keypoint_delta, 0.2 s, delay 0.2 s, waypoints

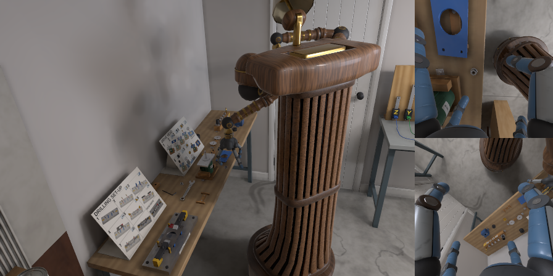R 425 664 2078, 0 100 0, -94 0 33, 195, tips 0 -110 179, 109 0 179, 0 109 179, -109 0 179. L 62 1123 1815, 0 100 0, 88 0 48, 130, tips 0 80 179, 146 0 157, 0 -70 179, -145 0 159. Base. Camera 1195, -4 46 89, 100 8 0

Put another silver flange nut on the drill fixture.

R500500500500500500500500500 L484491506469501494530501507t500487500i499500500m500519500r500500500 B500500500
